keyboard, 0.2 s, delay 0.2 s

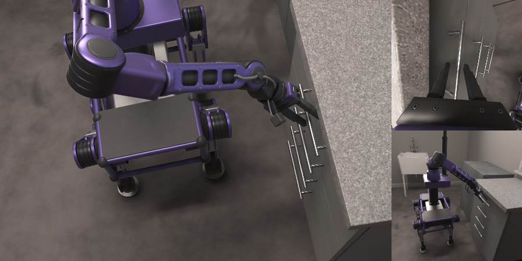R 179 1156 523, 64 76 -11, -77 63 -11, 34. Camera 1921, -9 91 40, 100 9 0

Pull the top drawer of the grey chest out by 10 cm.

> x34
